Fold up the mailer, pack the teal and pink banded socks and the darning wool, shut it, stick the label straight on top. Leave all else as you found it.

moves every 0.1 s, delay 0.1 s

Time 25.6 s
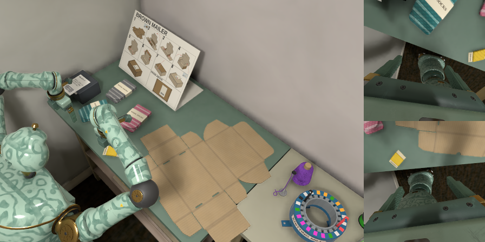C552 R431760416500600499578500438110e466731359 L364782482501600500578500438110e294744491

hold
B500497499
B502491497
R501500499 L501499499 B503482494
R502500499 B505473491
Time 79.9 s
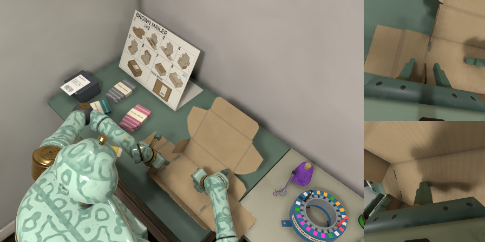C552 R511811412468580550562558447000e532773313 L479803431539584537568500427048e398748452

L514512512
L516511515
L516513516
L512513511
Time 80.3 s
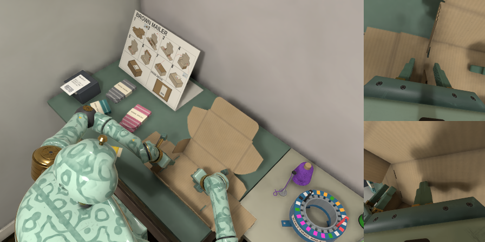C552 R511811412468580550562558447000e532772313 L486807438539585536568500427048e401748451

R500510499 L507511506
R500493499 L502509502
R500473498 L499509500
R501452492502500501500
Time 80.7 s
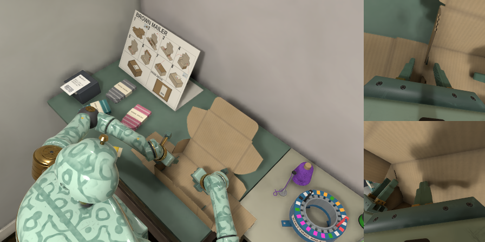C552 R511806412468581549562557447000e534770313 L488808439538585535568499427048e402749451

R503445483503500502500
R517454474503500502500
R532465468503500502500
R543474462503500501500
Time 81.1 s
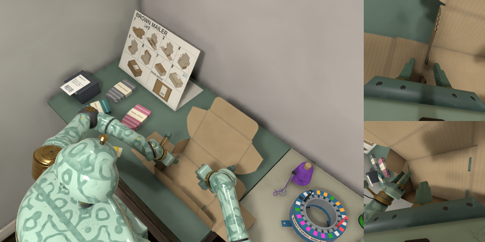C552 R518786401466578553561561449000e543761302 L488808439538585535568499427048e402749451

R550480459503499499500
R553483458503499499500e507483454
R554484461503500499500
R552491478502500498500
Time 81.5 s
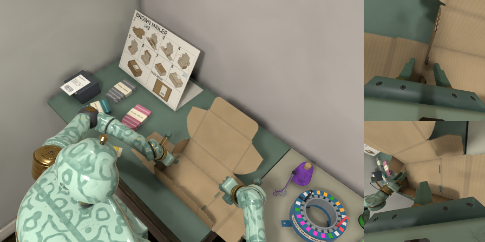C552 R543778382468575557562562453000e546753283 L488808439538585535568499427048e402749451

R550500499501500497500
R547509520501500496500
R545515534501500495500
R544518540501501495500
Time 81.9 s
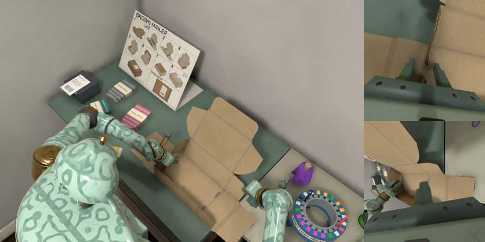C552 R564782392472576559566560454000e548753293 L488808438538585535568499427048e402749451

R543518540501501495500
R531516538501501498500
R514513536502500503500
R493506527502499509500
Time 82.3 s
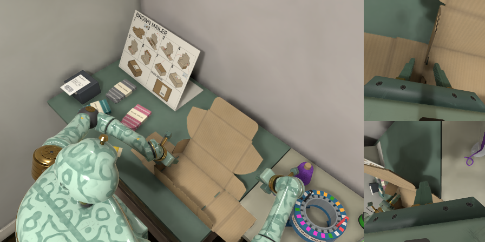C552 R575787406471575560565561456000e545751316 L488808438538585535568500427048e402749451

R477496516502498514500
R472486501503498516500
R471482488503498515500
R471486480503498512500
